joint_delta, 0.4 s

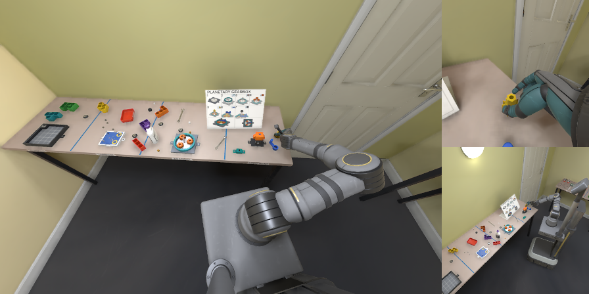R joints 90 67 54 108 25 -32 -19, 490 -328 36, 63 16 -76, 24 -97 0, 19, tips 12 17 105, 13 61 105, 5 36 62. Torso joints 473. Base. Camera 9 142 716, 55 -13 -82, -23 -97 0

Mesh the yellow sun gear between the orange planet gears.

R503502503500502499494492t501506500i500495500m501500500
